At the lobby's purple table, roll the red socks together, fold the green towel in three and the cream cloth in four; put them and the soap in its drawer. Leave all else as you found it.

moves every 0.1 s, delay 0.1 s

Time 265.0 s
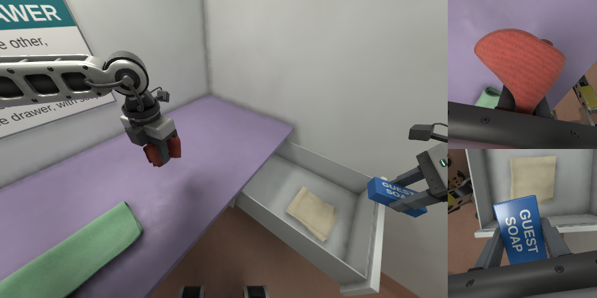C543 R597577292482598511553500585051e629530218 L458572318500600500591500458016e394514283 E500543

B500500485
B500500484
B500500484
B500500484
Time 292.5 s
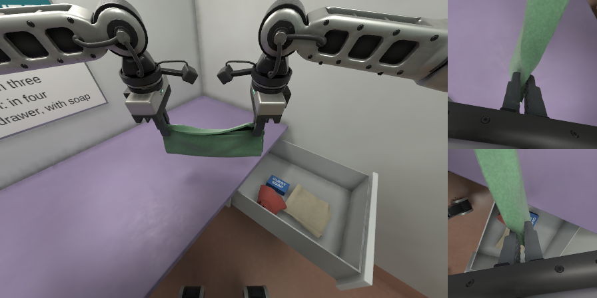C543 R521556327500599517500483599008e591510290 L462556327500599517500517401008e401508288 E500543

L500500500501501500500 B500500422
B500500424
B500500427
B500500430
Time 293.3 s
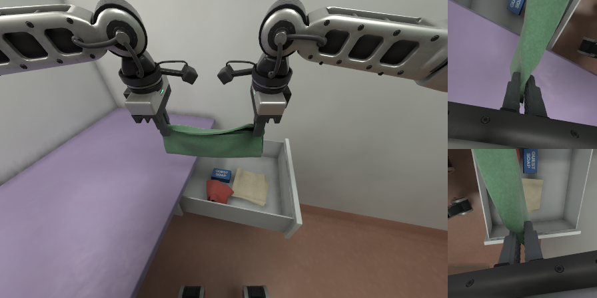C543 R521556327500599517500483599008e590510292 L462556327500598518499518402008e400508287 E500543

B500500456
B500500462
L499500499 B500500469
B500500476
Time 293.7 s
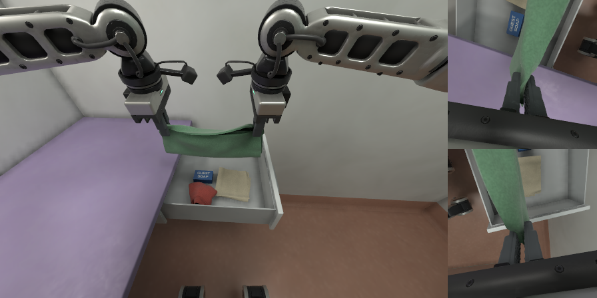C543 R521556327500599517500483599008e588510293 L462556327500598518499518402008e398508285 E500543

B500500483
R499500500 B500500490
hold
L499500500
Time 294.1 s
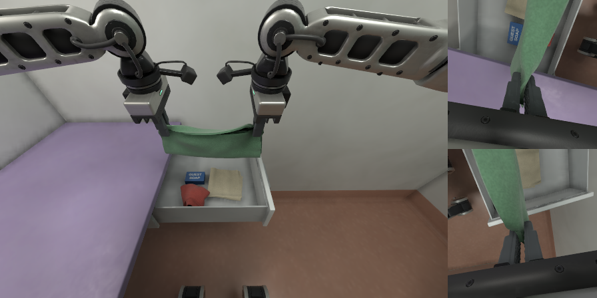C543 R520556327500599517500483599008e588510294 L462556327500598518499518402008e398508285 E500543

hold
hold
hold
hold
R500509519502500500500 L500509519502500500500
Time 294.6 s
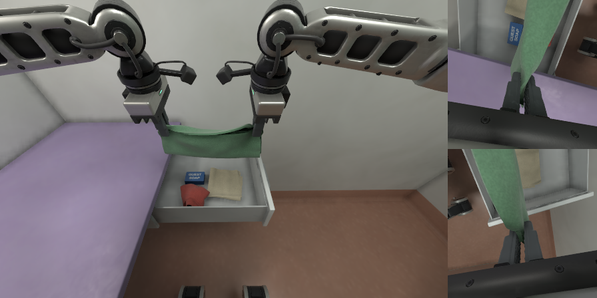C543 R520556327500599517500483599008e588510294 L462556327500598518499518402008e398508284 E500543

R500518539504500500500 L500518538504500500500
R500523546505500500500 L500523546505500500500
R499522545506500500500 L500522545505500500500
R500521545506500500500 L499521544505500500500
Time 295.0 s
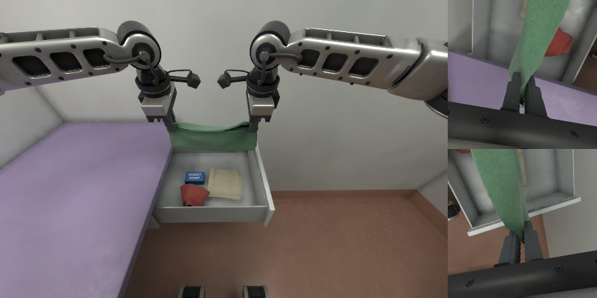C543 R520564342500597522500478597008e585514296 L462564343500597523500523403008e402512288 E500543

R500521546506499500500 L499521545506500500500
R500522546506499500500 L500522545506500500500
R500521545506500500500 L500522544506500500500
R500522544506500500500 L500522543506500500500
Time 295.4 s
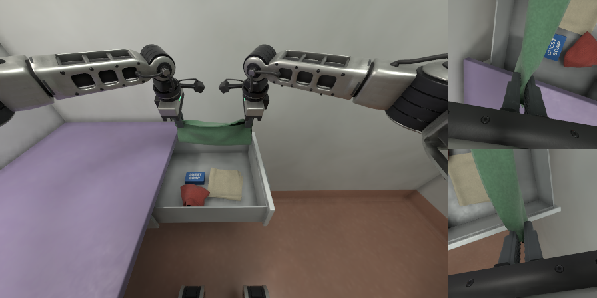C543 R520575365500595530500470595008e575522301 L462575364500595531501531405008e412520296 E500543

R499525541506500500500 L500524541506500500500
R499528538507500500500 L500528537507500500500
R500532534508499501500 L499532534508500500500
R500536529509499501500 L500536529508500500500
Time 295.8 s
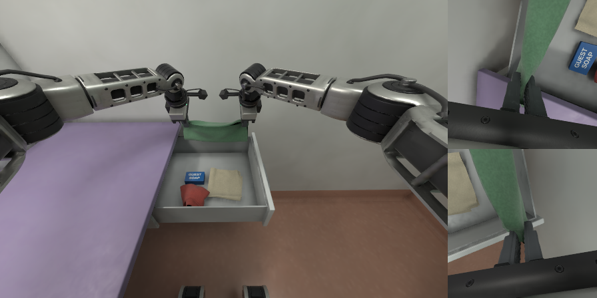C543 R520587381500592539499461592008e564530303 L462587381500592539501539408008e422528300 E500543

R500540525509500500500 L500540525509500500500
R499543521509500500500 L500543522510500500500
R499544518509500500500 L499544518509500500500
R500543510505500500500 L500543510504500500500
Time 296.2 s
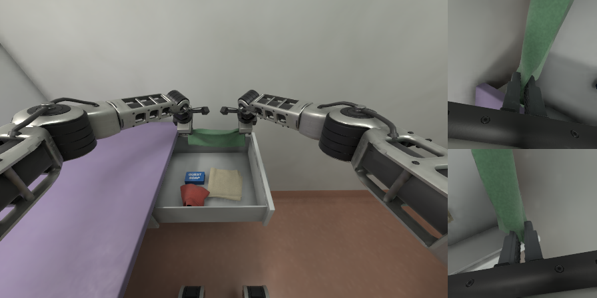C543 R520606391500587549499451587008e555542302 L462606390500587549501549413008e429540301 E500543

R499541501500500500500 L500541501500500500500
R499536491495500500500 L500536490495500500500
R500532482491500500500 L500532482492500500500
R501527476490500500500 L501527476490500500500
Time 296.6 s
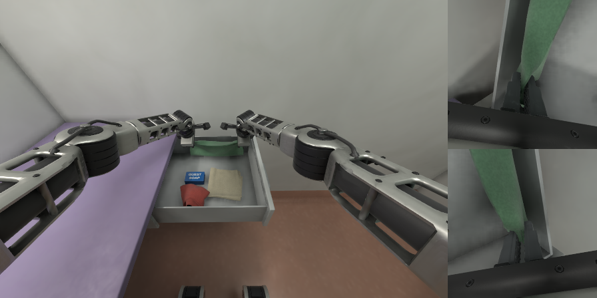C543 R520622387499590543499457590008e544550299 L462622387500590543501543410008e436548300 E500543

R500524473489500500500 L501524473489500500500
R501521472488500499500 L500521473488500500500
R500519472487500500500 L500519472487500500500
R501518473487500500500 L500518473488500500500
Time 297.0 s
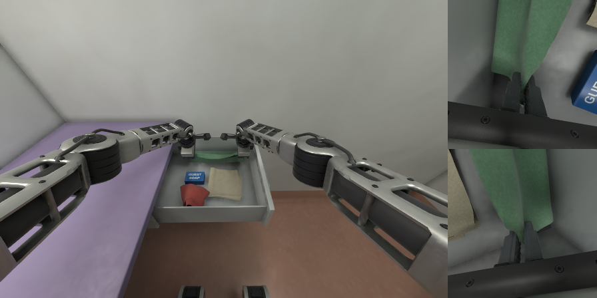C543 R520632375500596527499473596008e547554298 L462632375500596526501526404008e435552299 E500543

R500516475489500500519 L500516475489500500519
R500509484493500500500 L500509484492500500500
R501503494
L501500500
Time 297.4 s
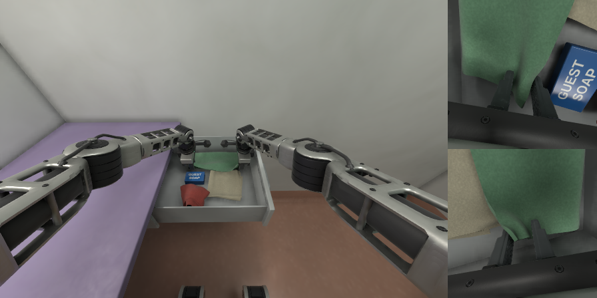C543 R521636368500599516499484599027e546556298 L462636368500599516501516401027e435554298 E500543

R500496500499500500500 L500497500
R500478499496500500500 L500478499496500500500
R501459497493500500500 L499458497493500500500
R503452493494500500500 L499452493494500500500
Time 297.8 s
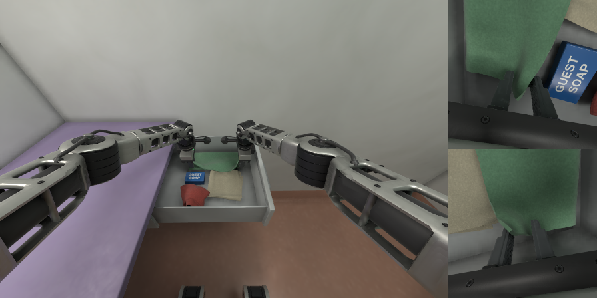C543 R520630368500599512499488599027e548554298 L462630367500599512501512401027e434552299 E500543

R505455489 L497455489
R507455485 L497456485e469470498
R509453481 L496454481
R510452479 L495452479
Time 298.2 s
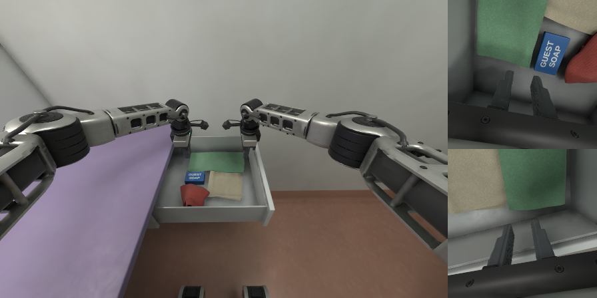C543 R523607361500600508499492600027e568540301 L461607361500600508501508400027e420536299 E500543

R510452479 L495451479
R509452479 L496451479
R509452479500500500500 L496452479
R509451480 L496452479
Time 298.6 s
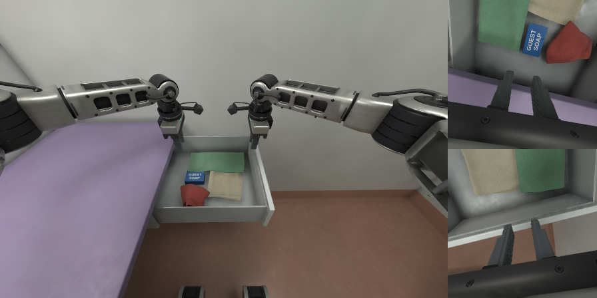C543 R527588353500600509499491600027e579532300 L459588353500600508501508400027e411528296 E500543

R509452480 L496452479500500500500
R507466486 L497467485
R503487494 L499487494
L500499500
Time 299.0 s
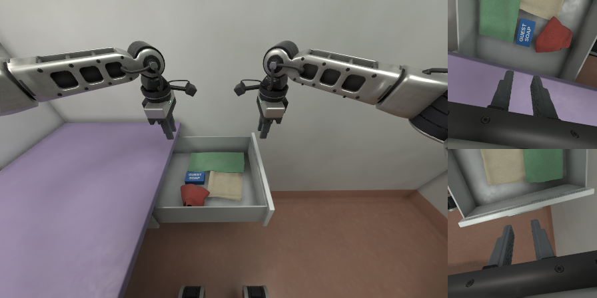C543 R531571346500600509499491600027e587523296 L457571345500600509501509400027e404519292 E500543

hold
hold
hold
hold
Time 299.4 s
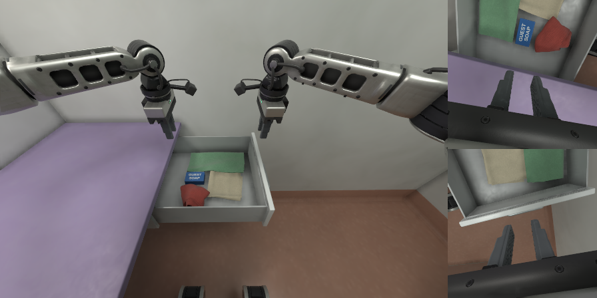C543 R531571346500600509499491600027e587523296 L457571345500600508501508400027e404519292 E500543

hold
hold
hold
hold
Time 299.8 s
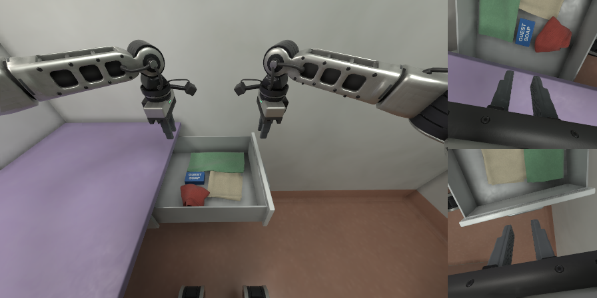C543 R531571346500600509499491600027e587523296 L457571345500600508501508400027e404519292 E500543

hold
hold
hold
hold
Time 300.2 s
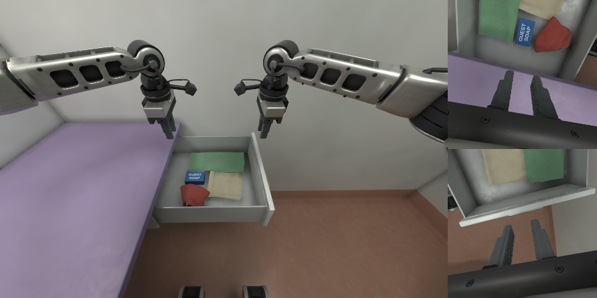C543 R531571346500600509499491600027e587523296 L457571345500600508501508400027e404519292 E500543

done
